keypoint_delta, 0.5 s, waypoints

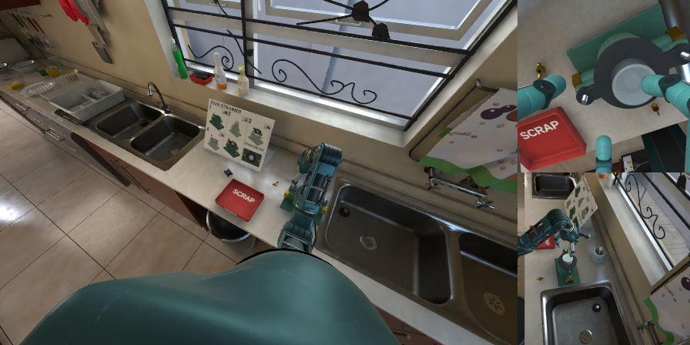R 195 606 417, 0 100 1, 10 1 -99, 82, tips 0 -50 152, 43 25 153, -43 25 152. Base. Camera 799, 0 80 60, 100 0 0

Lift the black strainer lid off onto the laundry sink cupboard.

R527513474504501503494499494t500500500i500501500m500500500 B500500500
